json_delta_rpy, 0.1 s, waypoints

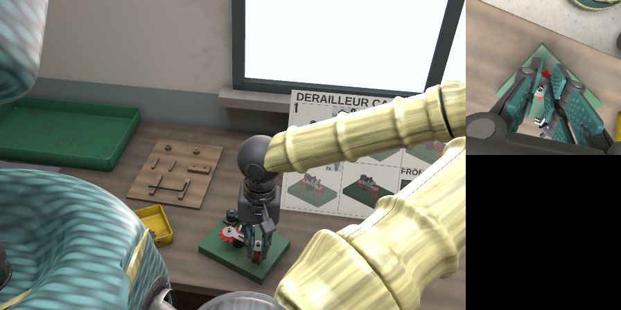R 523 -191 97, 0 0 -100, -4 100 0, 15. Camera -182 -251 897, 77 12 -62, 15 -99 -1

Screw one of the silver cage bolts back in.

{"arm": {"position": {"x": 0.6, "y": -3.9, "z": 0.0}, "rotation": {"roll": 0.0, "pitch": 0.0, "yaw": 24.6}}}
